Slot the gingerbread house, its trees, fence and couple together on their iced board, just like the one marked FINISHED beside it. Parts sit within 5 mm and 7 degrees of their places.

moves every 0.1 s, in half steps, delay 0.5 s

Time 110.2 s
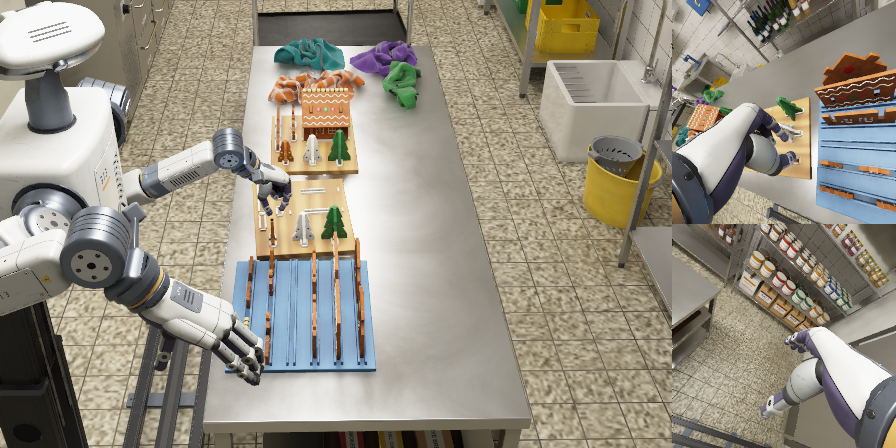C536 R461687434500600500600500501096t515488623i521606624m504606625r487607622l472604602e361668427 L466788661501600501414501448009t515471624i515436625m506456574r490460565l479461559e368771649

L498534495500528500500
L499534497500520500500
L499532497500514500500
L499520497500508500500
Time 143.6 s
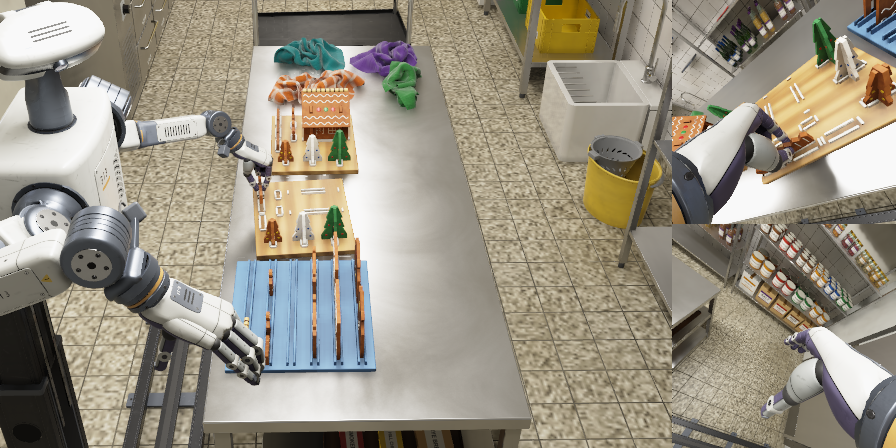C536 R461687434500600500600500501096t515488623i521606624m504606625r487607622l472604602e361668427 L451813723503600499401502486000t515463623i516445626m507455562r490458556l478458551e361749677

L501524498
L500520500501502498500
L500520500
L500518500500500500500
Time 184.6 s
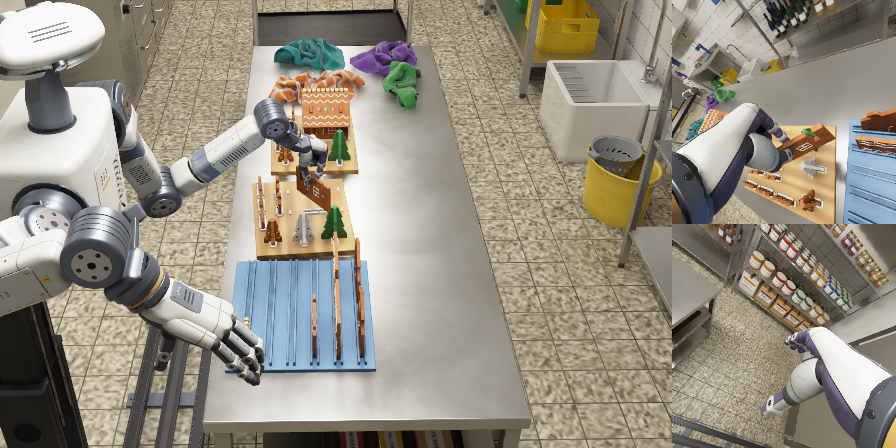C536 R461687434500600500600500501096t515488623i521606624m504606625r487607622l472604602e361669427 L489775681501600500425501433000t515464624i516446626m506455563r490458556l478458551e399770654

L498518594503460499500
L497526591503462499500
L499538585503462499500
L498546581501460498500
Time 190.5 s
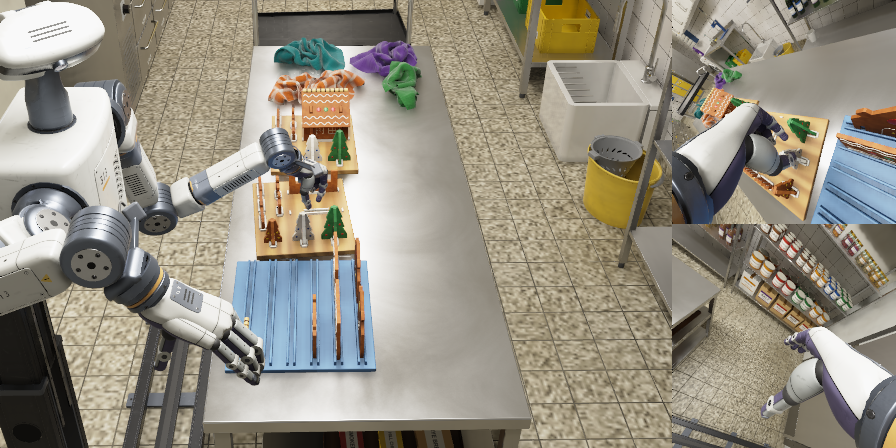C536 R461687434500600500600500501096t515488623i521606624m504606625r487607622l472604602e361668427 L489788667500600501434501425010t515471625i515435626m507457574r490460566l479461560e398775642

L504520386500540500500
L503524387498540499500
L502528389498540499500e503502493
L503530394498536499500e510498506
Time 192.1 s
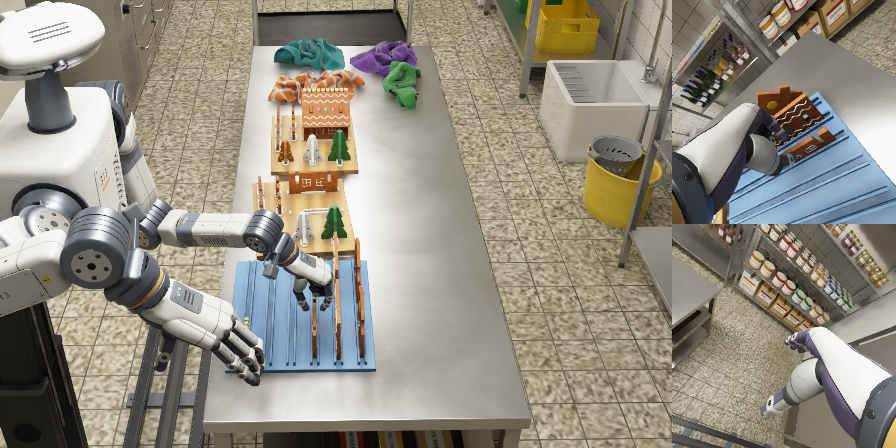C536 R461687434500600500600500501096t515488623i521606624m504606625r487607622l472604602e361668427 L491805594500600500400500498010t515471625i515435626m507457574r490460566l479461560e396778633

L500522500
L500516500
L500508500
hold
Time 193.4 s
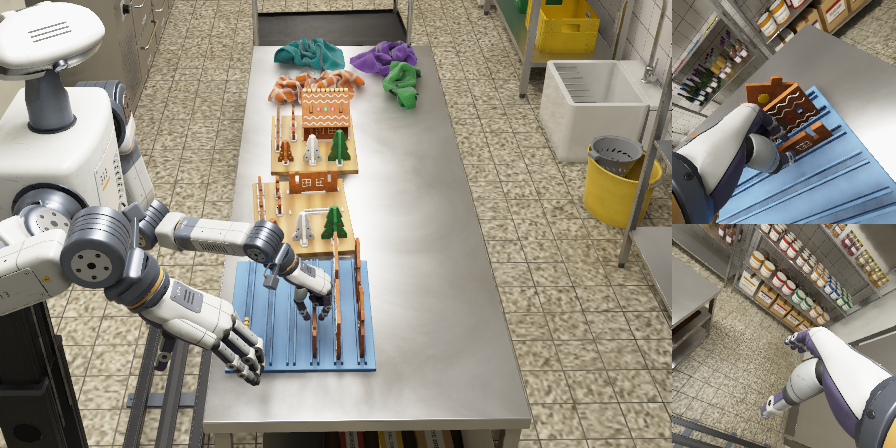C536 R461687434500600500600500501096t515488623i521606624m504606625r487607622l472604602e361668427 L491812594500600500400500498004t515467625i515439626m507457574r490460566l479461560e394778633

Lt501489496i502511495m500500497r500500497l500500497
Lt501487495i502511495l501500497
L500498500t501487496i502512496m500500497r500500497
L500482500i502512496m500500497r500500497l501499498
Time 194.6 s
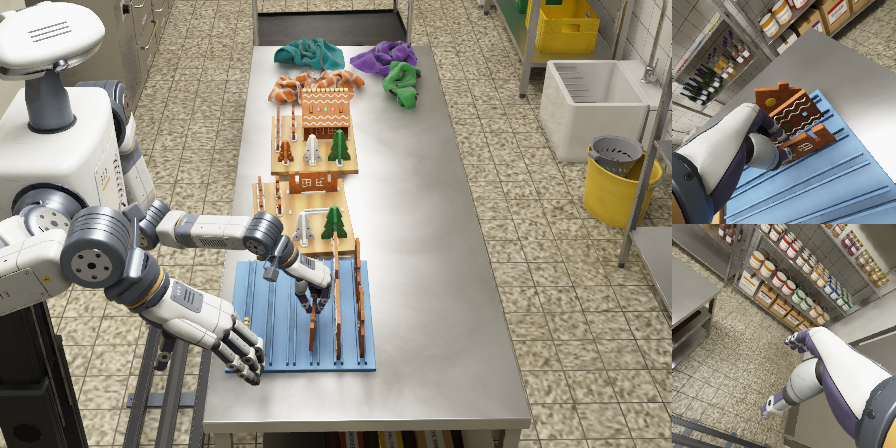C536 R461687434500600500600500501096t515488623i521606624m504606625r487607622l472604602e361668427 L491803595500600500400500496000t515462624i517445626m507456567r490460560l479460554e396778633

L500456599503460499500t502489496m500499499r500499499l500499499e517492524
L501462603502460501500
L500468605500460500500
L500474605500462500500
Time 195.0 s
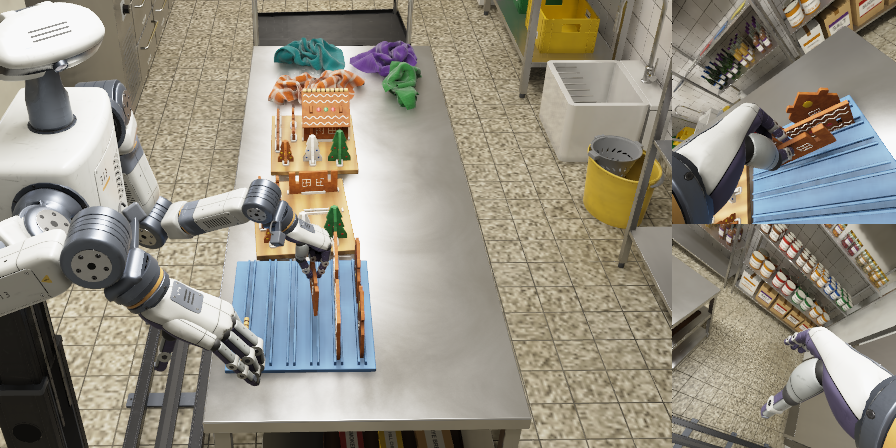C536 R461687434500600500600500501096t515488623i521606624m504606625r487607622l472604602e361668427 L490787609501600500403501474000t515462624i517445626m507456564r490459557l478459552e399777634

L499478607503460499500
L498482609503460499500
L499488607500462500500
L500492610502462501500
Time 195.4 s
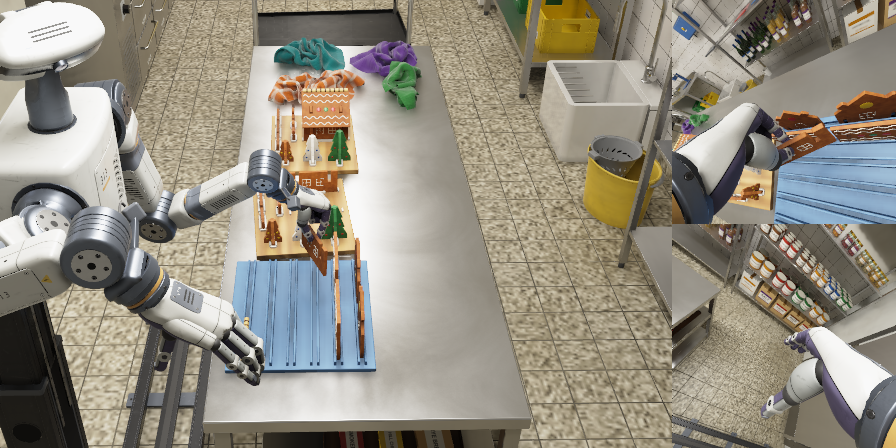C536 R461687434500600500600500501096t515488623i521606624m504606625r487607622l472604602e361669427 L490779628501600500413501450000t515462624i517445626m507456563r490458556l478458551e402776637

L500496610502460501500e516484530
L500502610502460501500
L501508608501460498500
L499518607501460498500
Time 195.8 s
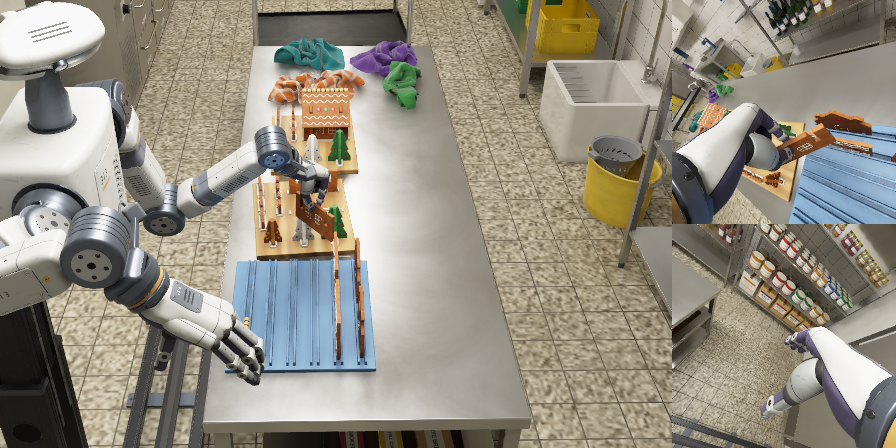C536 R461687434500600500600500501096t515488623i521606624m504606625r487607622l472604602e361668427 L490774650501600501431502428000t515462624i517445626m507455563r490458556l478458551e404774641

L499524607503460499500
L499532603503460499500
L499544596502462501500e521484519
L499560590502462501500t503489496r499499500e519486516
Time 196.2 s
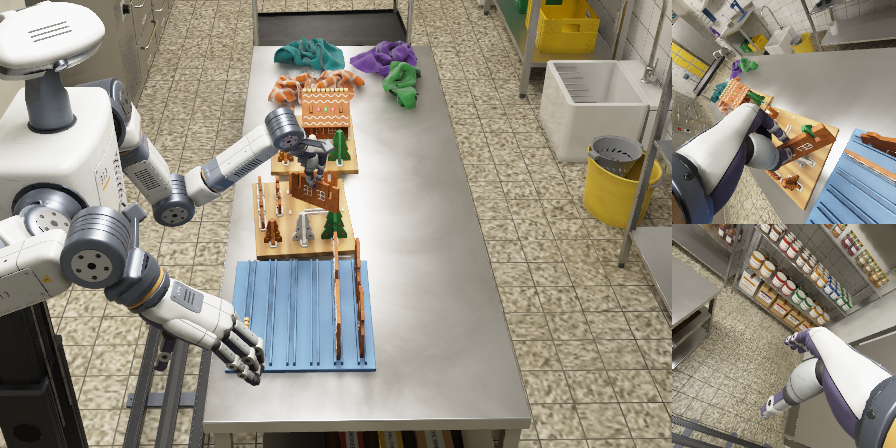C536 R461687434500600500600500501096t515488623i521606624m504606625r487607622l472604602e361668427 L490774673501600501454501411000t515462624i517445626m507455563r490458556l478458551e408771647

L501570580503462499500e522488509
L502578556501468498500e520492499
L501578537501476498500
L502566518503488499500
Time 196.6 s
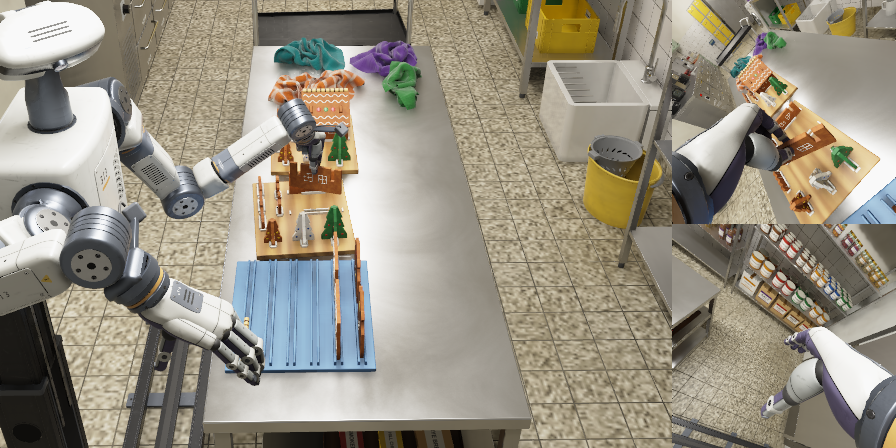C536 R461687434500600500600500501096t515488623i521606624m504606625r487607622l472604602e361668427 L490779695501600502481502402000t515462624i517445626m507455563r490458556l478458551e412768650

L502552507502494501500
L500530500
hold
hold
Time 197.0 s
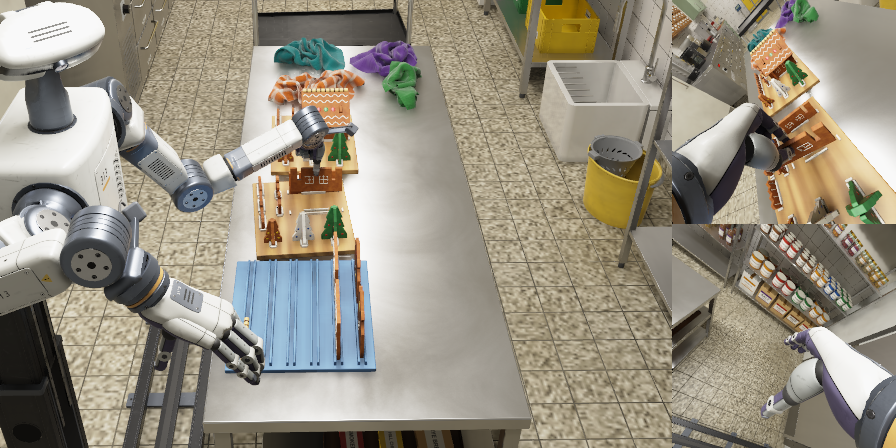C536 R461687434500600500600500501096t515488623i521606624m504606625r487607622l472604602e361669427 L489793712500600502508502400000t516463624i517445626m507455563r490457556l478458551e417765653

hold
L500508500506500502500
L500518500509500504500
L501524498507498503500
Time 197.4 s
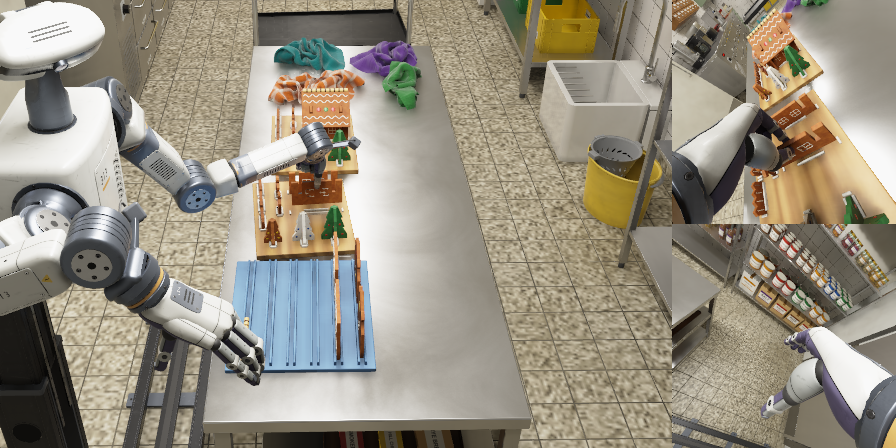C536 R461687434500600500600500501096t515488623i521606624m504606625r487607622l472604602e361668427 L490804715500600502514502401000t516463624i517445626m507455563r489457556l478458551e418765651

L500524500504498501500
L500520500
L500516500
L499510497
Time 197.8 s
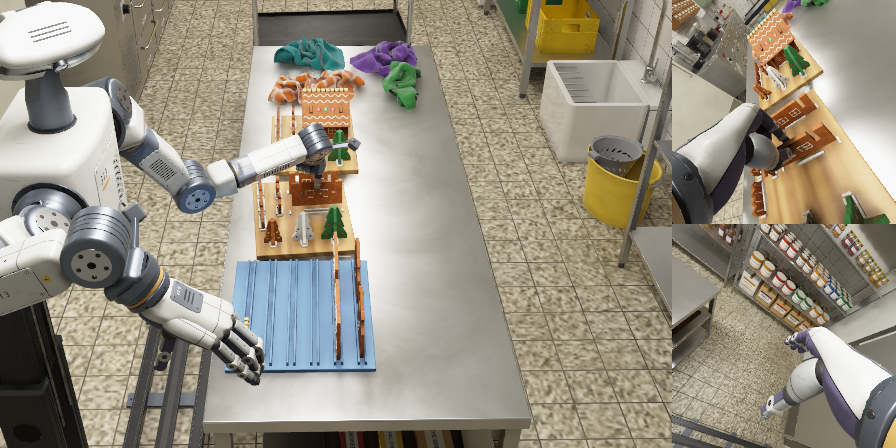C536 R461687434500600500600500501096t515488623i521606624m504606625r487607622l472604602e361668427 L490804715500600504514504401000t516463624i517445626m507455563r489457556l478458551e418765651

L500506494
hold
L501502498
L499502502
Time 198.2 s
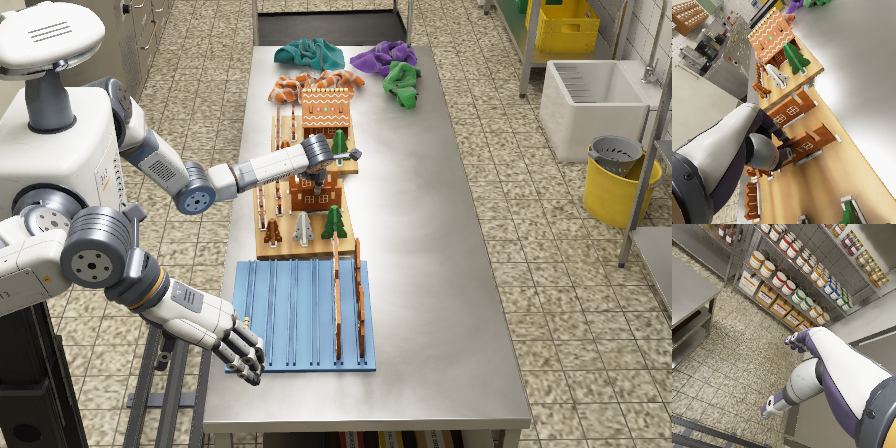C536 R461687434500600500600500501096t515488623i521606624m504606625r487607622l472604602e361668427 L490809715498600507515508401000t516463624i517445626m507455563r489457556l478458551e418766650

L499502502
hold
hold
L502500501
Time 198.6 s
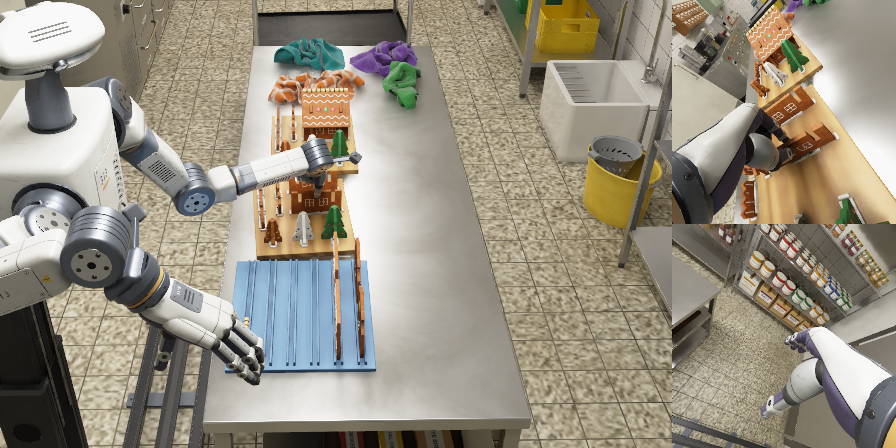C536 R461687434500600500600500501096t515488623i521606624m504606625r487607622l472604602e361668427 L489811714498600507515508401000t516463624i517445626m507455563r489457556l478458551e418766650

hold
hold
Lt502492498i501510497
Lt500497499i500503499
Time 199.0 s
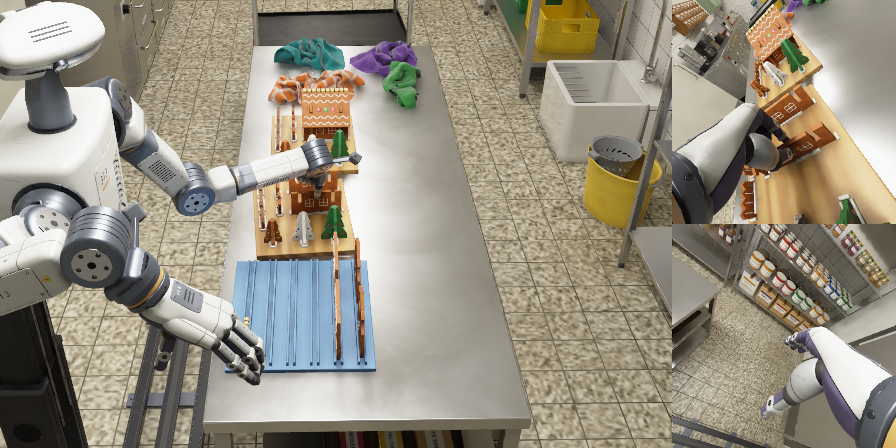C536 R461687434500600500600500501096t515488623i521606624m504606625r487607622l472604602e361668427 L489811714498600507515508401000t516463624i517445626m507455563r489457556l478458551e418766650

Lt500501500i500499500
Lt500503500i500497500
Lt501505500i500495500
Lt500509500i499490499m500501505r500501502l501502504
Lt500505500i499492499m500501504r500502506l500501503
Li499496500m500501508r500501504l501502506
L498498499l500501503
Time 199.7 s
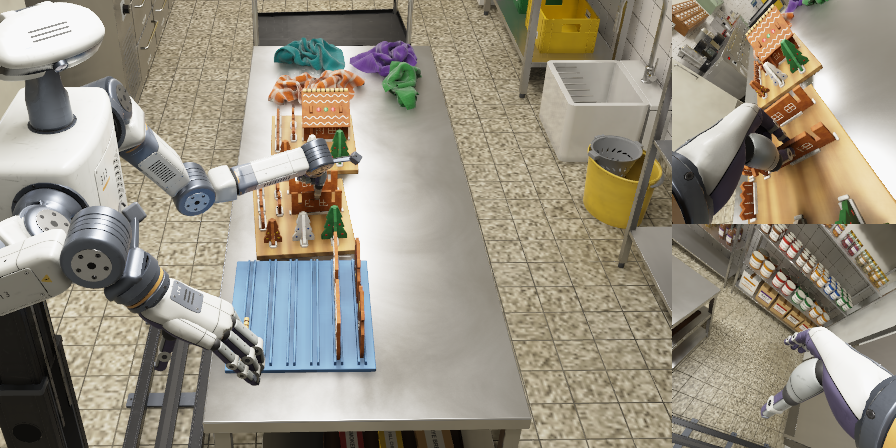C536 R461687434500600500600500501096t515488623i521606624m504606625r487607622l472604602e361668427 L490811714498600507515508401000t515464624i516444626m507455563r489457556l478458551e418766650

L498484499m499499504r500500502l500500503
L501468498m499500502l500500502
L501452496m500500502r500500502
L501444496m500500502r500500502
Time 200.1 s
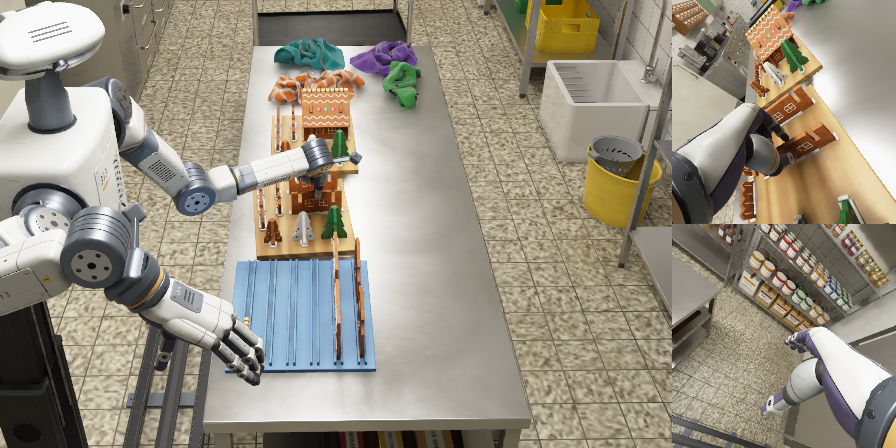C536 R461687434500600500600500501096t515488623i521606624m504606625r487607622l472604602e361668427 L490811714498600507515508401010t515471624i516435625m507456566r490459559l478460553e418766650

L501448496m500500502r500500502l501500501
L501458498r500500502
L501476498l501500501
L500492500r500501501
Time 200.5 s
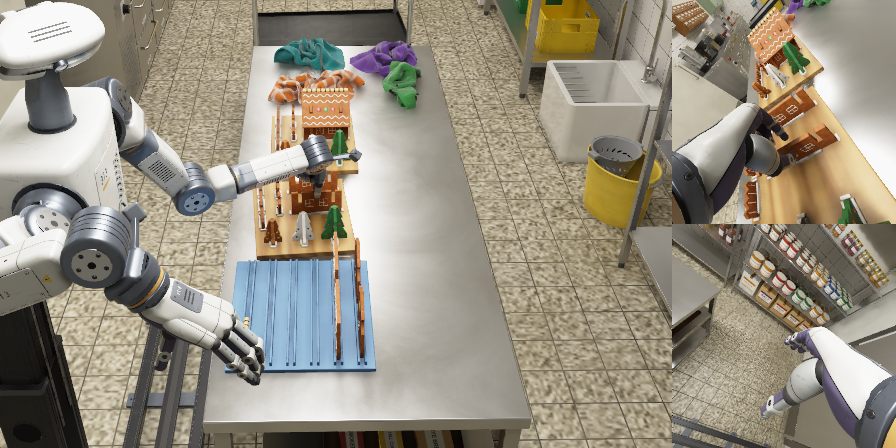C536 R461687434500600500600500501096t515488623i521606624m504606625r487607622l472604602e361668427 L489808714498600507515508401010t516471624i515435626m506456572r490459562l478460557e418766650

hold
hold
hold
Lt499500500
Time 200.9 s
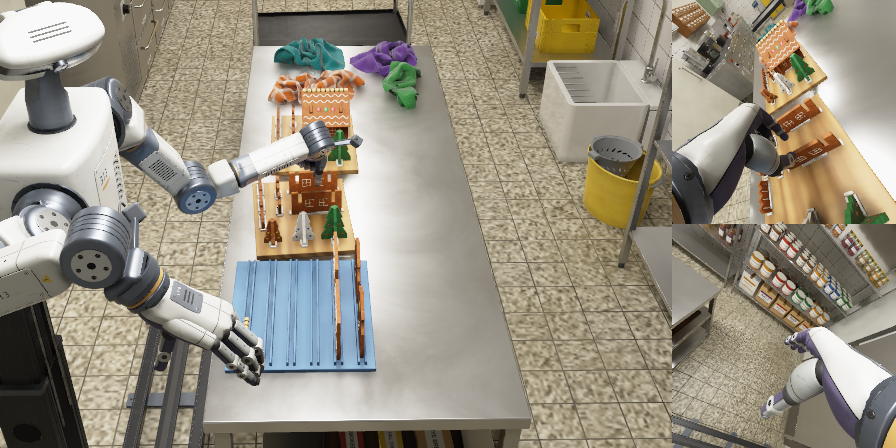C536 R461687434500600500600500501096t515488623i521606624m504606625r487607622l472604602e361668427 L490798713498600507515508401010t516471624i515435626m506457574r490459565l478461559e419765651

Lt499504501i500494501m500500504
Lt499517503i500482502m499495523
Lt500530501i502470501m498471544
Lt500534498i506470498m499448544
Lt501525496i506478496m501444525
Li506489497m502467506
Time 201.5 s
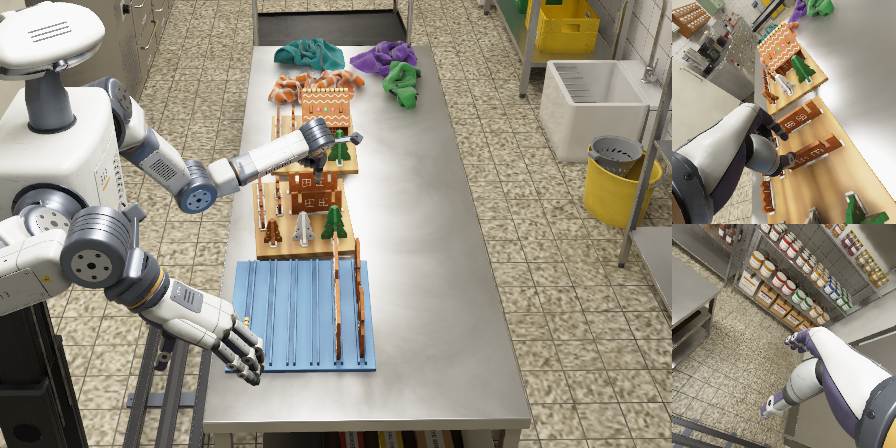C536 R461687434500600500600500501096t515488623i521606624m504606625r487607622l472604602e361668427 L490797713498600507515508401010t515471624i515435626m506457574r490460566l479461559e419765651

Lm501484500
Lm501494500
hold
hold
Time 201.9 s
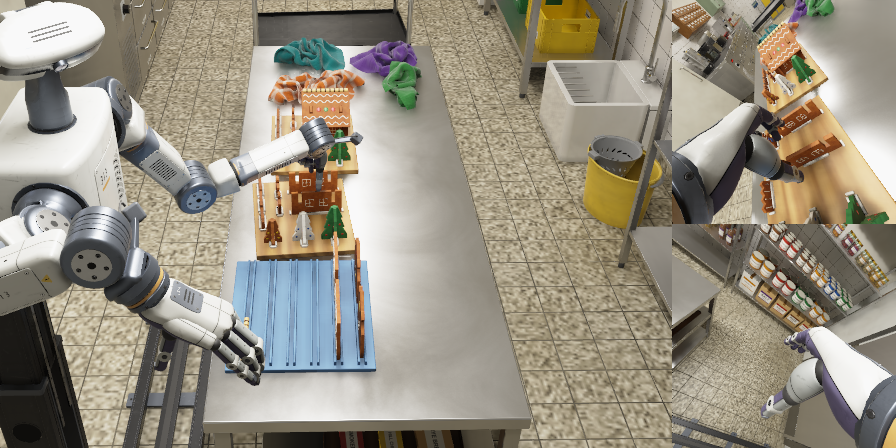C536 R461687434500600500600500501096t515488623i521606624m504606625r487607622l472604602e361668427 L490797713498600507515508401078t515504625i519402627m504419624r490460566l479461559e419765651

hold
hold
hold
hold
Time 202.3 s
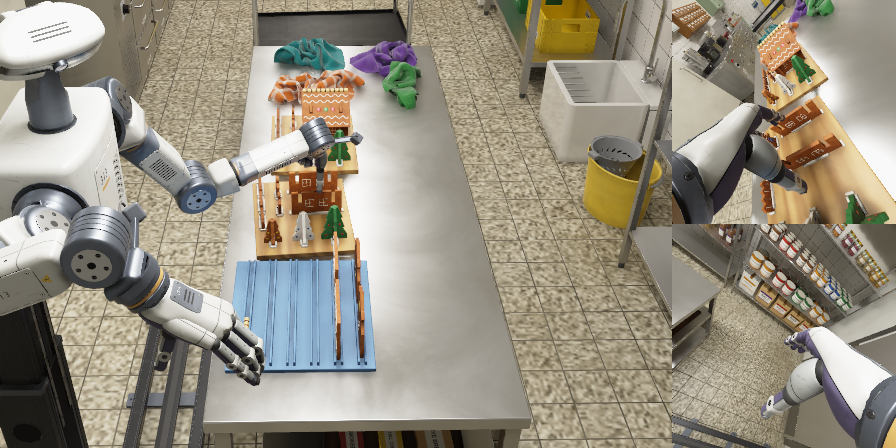C536 R461687434500600500600500501096t515488623i521606624m504606625r487607622l472604602e361668427 L490797713498600507515508401096t515512623i523396625m506394625r490460566l479461559e419765651

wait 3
L502478494500502500500t500492502i500504501m500505500
L503456486500506500500t500483502i500512501m500512500
L508438469500514500500m500512500e496498505
L511432451497522501500t499490500m500512500e494502504
L513434434497530501500t499492499i500506499m500512500e493504497
L516442425497534501500t500491499i500509499m500512500e493508491
L519452417499538502500t500490500i500509500m500512500
L519458413499538502500t500489500i500511500m500512500
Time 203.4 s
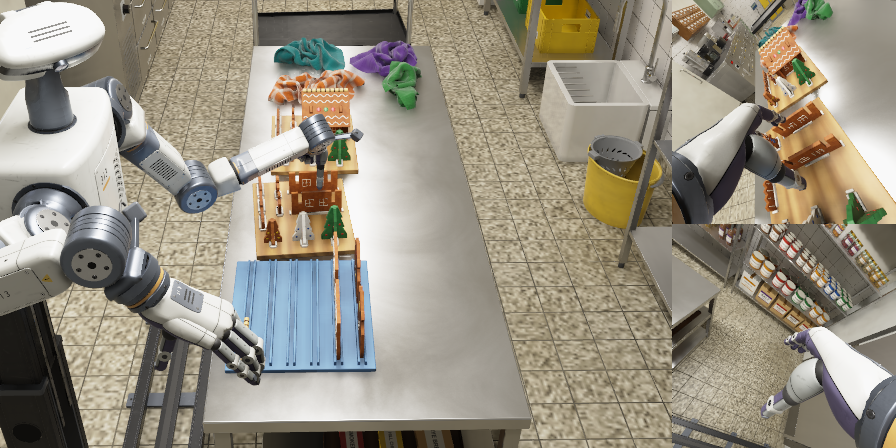C536 R461687434500600500600500501096t515488623i521606624m504606625r487607622l472604602e361668427 L490792712498600507513508401088t516504625i523402627m507399625r490460566l479461559e419765651

L520466411497536501500t500490500i500512500m500512500
L520470409497536501500t500491500i500512500m500512500
L521476407497538501500t500491500i500512500m500506500
L521478407497538501500t500497500i500506500m500505500
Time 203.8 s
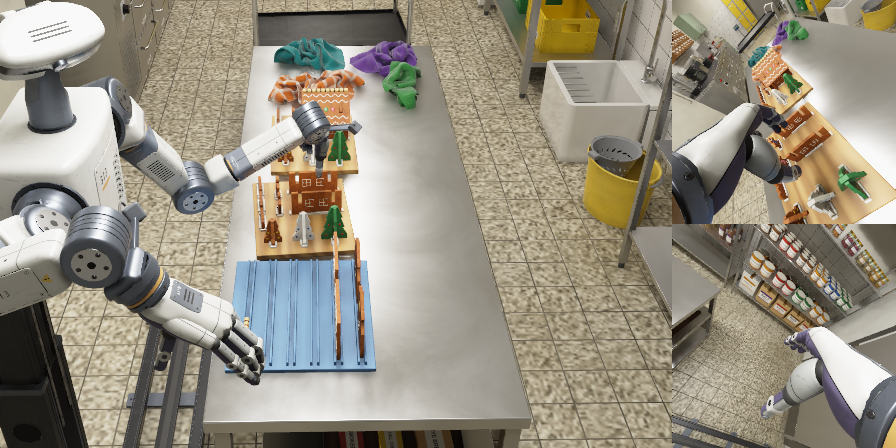C536 R461687434500600500600500501096t515488623i521606624m504606625r487607622l472604602e361668427 L493779699499600507493507400061t515490624i523413626m506415625r490460566l479461559e418766650

L522482405497538501500t500496500i500504500e508502484
L523484404497538501500t500498499i500502499m500503499e510502485
L523490404497538501500t501493499i500505499m500504499r500500498l500500499e512502481
L521492403497538501500t500499500i501500500m500499500r500500501l500501500
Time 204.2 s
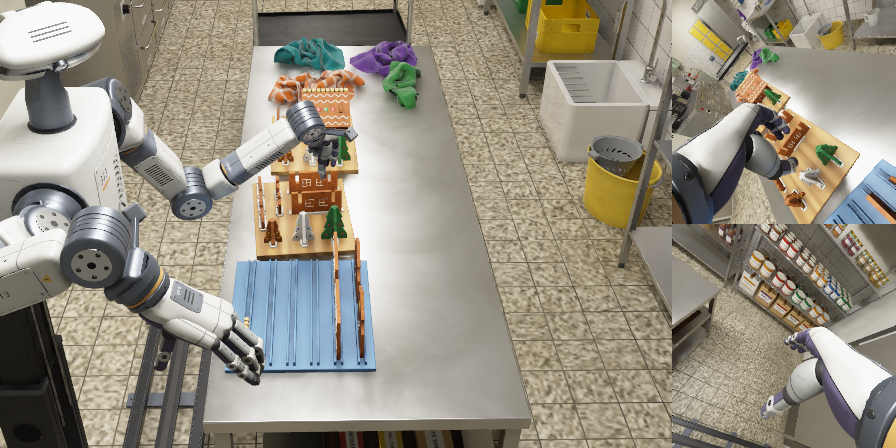C536 R461687434500600500600500501096t515488623i521606624m504606625r487607622l472604602e361668427 L497771681500600506466506406034t515478624i523427626m506430626r490460566l479461559e418767647

L521496403497538501500i500499500r500500501
L521500403497538501500m500498500
L523502404497536501500
L523506404497536501500
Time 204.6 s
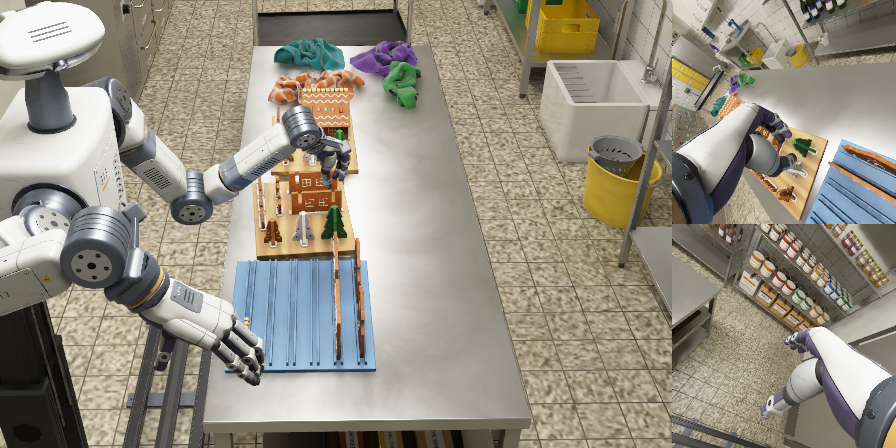C536 R461687434500600500600500501096t515488623i521606624m504606625r487607622l472604602e361668427 L502767661501600505442505419022t515473624i523435625m506435625r490460566l479461559e420768643

L522510405497538501500e512498481
L522516405497538501500e511492504
L521522407497538501500e511492504
L520530409497538501500e508498490
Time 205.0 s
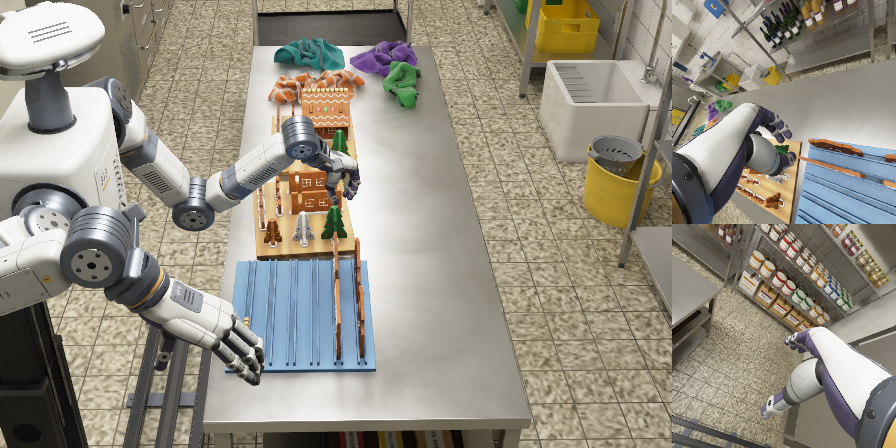C536 R461687434500600500600500501096t515488623i521606624m504606625r487607622l472604602e361669427 L506766640501600504422503438021t515471624i523435625m506435625r490460566l478461559e422769638

L519540413496536500500e506498496
L519548417498536499500e507494509
L515556435498530499500e500498506
L512560453497522501500
